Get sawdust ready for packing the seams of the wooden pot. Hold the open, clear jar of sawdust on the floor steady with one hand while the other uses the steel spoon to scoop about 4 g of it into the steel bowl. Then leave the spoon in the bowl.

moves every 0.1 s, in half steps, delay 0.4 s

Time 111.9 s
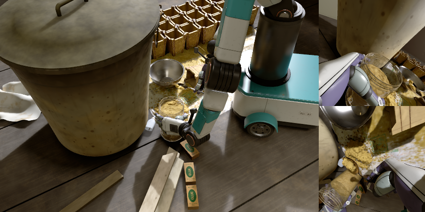C546 R531771528458512410496599515000t516541621i524553621m506555622r492529564l483531556e590686614 L500770490505544590600494498093t511511620i522387614m503394622r487395619l472403601e540672442

hold
R500498500
hold
hold
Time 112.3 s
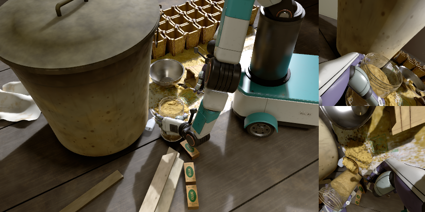C546 R530771528458512410496599515000t516541621i524553621m506555622r492529564l483531556e590686614 L500770490505544590600494498093t511511620i522387614m503394622r487395619l472403601e540672442

hold
hold
R495484486500496498500
R490468471500490496500
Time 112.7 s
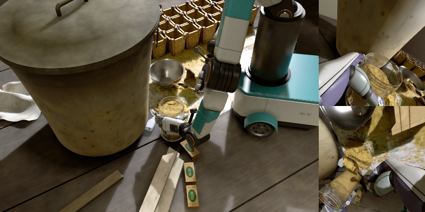C546 R531771528458512410496599515000t516541621i524553621m506555622r492529564l483531556e590686614 L500770490505544590600494498093t511511620i522387614m503394622r487395619l472403601e540672442

R485454457500486496500e476500506
R484444449500482494500
R482438443499482492500
R482438441497482490500
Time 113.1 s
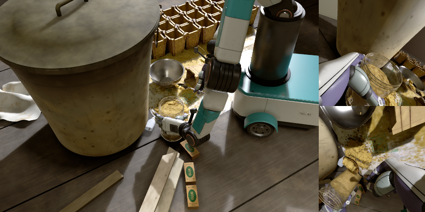C546 R531770528458512410497599515000t516541621i524553621m506555622r492529564l483531556e590686614 L500770490505544590600494498093t511511620i522387614m503394622r487395619l472403601e540672442

R482446439495486486500
R483456437493490480500
R483464433490494475500e443506466
R483472435490498469500e443506460
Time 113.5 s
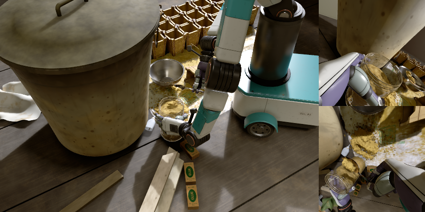C546 R527758516471514405500599514000t516541621i524554621m506555622r492529564l483531556e584687614 L500770490504544590600494498093t511511620i522387614m503394622r487395619l472403601e540672442

R483476437490500467500e451504453
R484478441490500467500
R483484459490504469500 L500498500
R483490481488506469500
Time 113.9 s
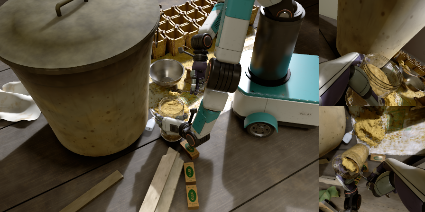C546 R523748502480512403513599510000t516541621i524554621m506555622r492529564l483531556e573688608 L500770490504544590600494498093t511511620i522387614m503394622r487395619l472403601e540672442

R484494497486508469500
R484494503486508471500
R484494505486508471500
R484494503486510471500
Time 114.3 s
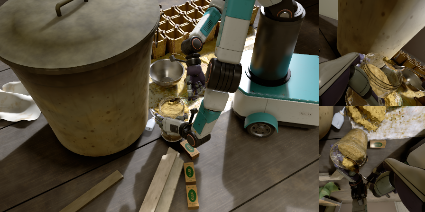C546 R520743489482509402538593501000t516541621i524553621m506555622r492529564l483531556e564689598 L500770490504544590600494498093t511511620i522387614m503394622r487395619l472403601e540672442

R486494503484510471500
R488494501484508469500
R488496503486508469500
R486496503486508471500
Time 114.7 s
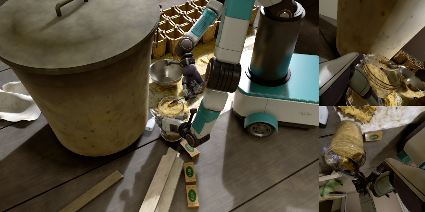C546 R517742489478504403556582491000t516541621i524553621m506555622r492529564l483531556e562689596 L500770490505544590600494498093t511511620i522387614m503394622r487395619l472403601e540672442

R486494503486508471500
R486494503486508471500
R488494503488508473500
R488496503488508477500
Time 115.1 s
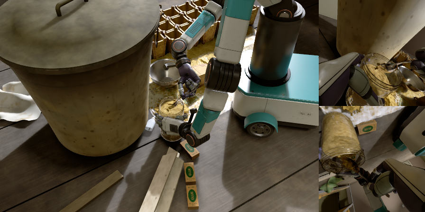C546 R513741490471498404572565477000t516541621i524553621m506555622r492529564l483531556e562689592 L500770490505544590600494498093t511511620i522387614m503394622r487395619l472403601e540672442

R492496501491506483500
R496496500495502490500
R502492502502498502500e495500512
R508484503505492512500
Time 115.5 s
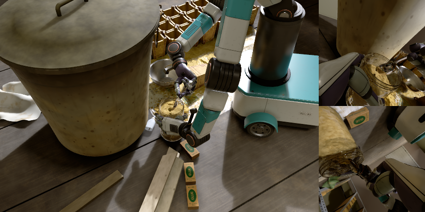C546 R510740491464496407584542466000t516541621i524553621m506555622r492529564l483531556e560689588 L500770490504544590600494498093t511511620i522387614m503394622r487395619l472403601e540672442

R512478505507488520500t501512495
R516474505510484525500
R517472509512482529500
R519476515514482529500
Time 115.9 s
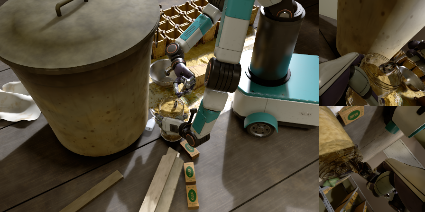C546 R509739491462495408586535462000t516541621i524553621m506555622r492529564l483531556e560689588 L500770490505544590600494498093t511511620i522387614m503394622r487395619l472403601e540672442

R524490532516482527500
R528504550518484527500
R530510560520484527500
R533512562522486526500
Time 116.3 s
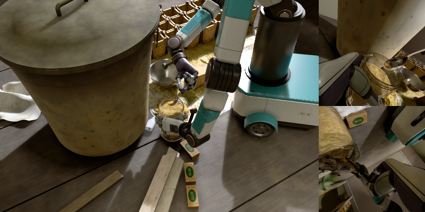C546 R512734492473496404582552475000t516541621i524553621m506555622r492529564l483531556e559688595 L500770490504544590600494498093t511511620i522387614m503394622r487395619l472403601e540672442

R526520560522490524500
R520528557524496522500e514486551
R509538547526508520500
R499544538523518518500
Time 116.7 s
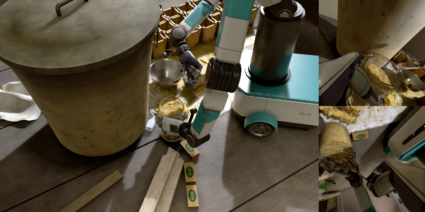C546 R518734502485506401571570494000t516541621i524553621m506555622r492529564l483531556e560687607 L500770490504544590600494498093t511511620i522387614m503394622r487395619l472403601e540672442

R492550531521522517500
R488552527521526515500e555514480
R488552523523528512500e573520461
R490552523523528512500e576520446 L500496500
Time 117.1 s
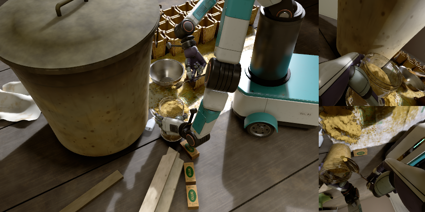C546 R522741515485522404558581509000t516541621i524553621m506555622r492529564l483531556e564684618 L500770490505544590600494498093t511511620i522387614m503394622r487395619l472403601e540672442

R486554525521528513500e576516439
R486556527523528512500e571514429
R490570531525522508500e555510422
R494584532526516504500
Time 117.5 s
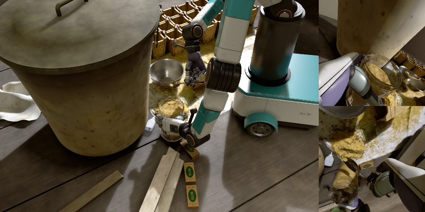C546 R520753521465534413550586513000t516541621i524553621m506555622r492529564l483531556e575686615 L500770490504544590600494498093t511511620i522387614m503394622r487395619l472403601e540672442

R498590532526506498500
R500590530524498492500
R501582520518496493500 L502498498
R501570508510498495500e454504471
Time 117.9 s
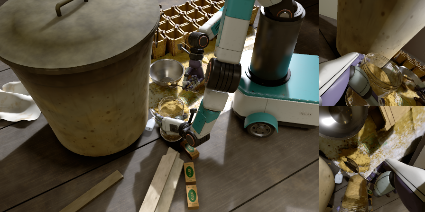C546 R516766528447543428546587519000t516541621i524553621m506555622r492529564l483531556e589689600 L500770490505544590600494498093t511511620i522387614m503394622r487395619l472403601e540672442

R500554500506496498500
R498536494502490498500
R497518486500480498500 L500498500
R493504484500472500500
